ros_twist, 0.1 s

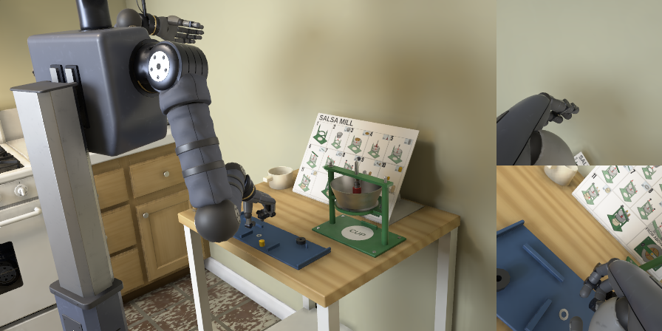R 373 -170 43, 0 0 -100, 100 -8 0, 15, tips 17 26 106, 17 68 108, 6 43 74, -10 40 66, -22 39 59. L 516 115 610, 59 -79 -19, -77 -62 16, 96, tips 15 12 123, 21 -106 124, 4 -106 125, -13 -107 122, -28 -104 102. Base. Camera -670 -989 693, 74 59 -33, 60 -80 -8

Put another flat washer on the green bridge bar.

right_twist: {linear: {x: 0.000, y: 0.000, z: 0.000}, angular: {x: 0.00, y: 0.00, z: 0.00}}
right_gripper: {position: 0.015}
right_thumb: {thumb_x: 0.000, thumb_y: 0.000, thumb_z: 0.000}
right_index: {index_x: 0.000, index_y: 0.000, index_z: 0.000}
right_middle: {middle_x: 0.000, middle_y: 0.000, middle_z: 0.000}
right_ring: {ring_x: 0.000, ring_y: 0.000, ring_z: 0.000}
right_little: {little_x: 0.000, little_y: 0.000, little_z: 0.000}
left_twist: {linear: {x: 0.000, y: 0.000, z: 0.000}, angular: {x: 0.00, y: 0.00, z: 0.00}}
left_gripper: {position: 0.096}
left_thumb: {thumb_x: 0.000, thumb_y: 0.000, thumb_z: 0.000}
left_index: {index_x: 0.000, index_y: 0.000, index_z: 0.000}
left_middle: {middle_x: 0.000, middle_y: 0.000, middle_z: 0.000}
left_ring: {ring_x: 0.000, ring_y: 0.000, ring_z: 0.000}
left_little: {little_x: 0.000, little_y: 0.000, little_z: 0.000}
cmd_vel: {linear: {x: 0.000, y: 0.000}, angular: {z: 0.00}}
